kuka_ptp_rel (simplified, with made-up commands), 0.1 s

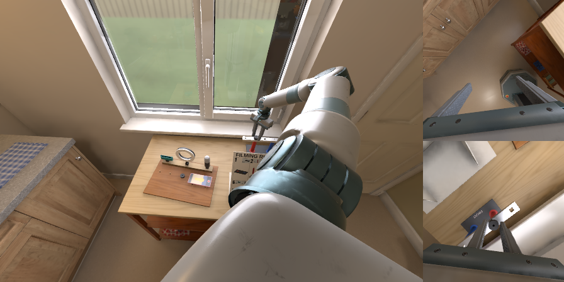R joints 16 89 -60 71 106 -48 -102, 322 -805 955, 0 0 -100, 98 -21 0, 37. L joints 40 58 -52 124 66 -97 55, 463 331 1058, 0 0 -100, 0 -100 0, 128. Torso joints 947. Base. Head -51 47. Camera 104 -64 1673, 43 -53 -73, -78 -63 0

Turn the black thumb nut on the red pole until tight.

R: PTP_REL {A1 -0.06, A2 -0.07, A3 0.16, A4 -0.10, A5 0.01, A6 -0.16, A7 11.90}
R: GRIP(21.7)
